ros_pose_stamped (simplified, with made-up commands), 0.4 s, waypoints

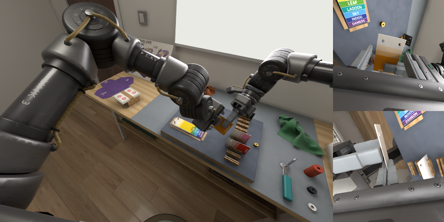R 493 -171 959, -51 51 -70, 49 -49 -72, 1. L 511 -132 962, 49 -49 -72, 51 -51 70, 71. Base. Camera 132 12 1351, 71 11 -69, 15 -99 0
right_pose: {position: {x: 0.4932, y: -0.1714, z: 0.9591}, orientation: {x: -0.851, y: -0.352, z: 0.149, w: 0.360}}
right_gripper: {position: 0.0008}
left_pose: {position: {x: 0.5109, y: -0.1319, z: 0.9624}, orientation: {x: 0.857, y: 0.354, z: 0.145, w: 0.346}}
left_gripper: {position: 0.0713}
base: {forward: 0.0000, left: 0.0000, turn_left: 0.000}

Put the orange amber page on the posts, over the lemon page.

right_pose: {position: {x: 0.4940, y: -0.1705, z: 0.9597}, orientation: {x: -0.851, y: -0.352, z: 0.148, w: 0.360}}
right_gripper: {position: 0.0000}
left_pose: {position: {x: 0.5112, y: -0.1339, z: 0.9604}, orientation: {x: 0.857, y: 0.354, z: 0.145, w: 0.346}}
left_gripper: {position: 0.0532}
base: {forward: 0.0000, left: 0.0000, turn_left: 0.001}
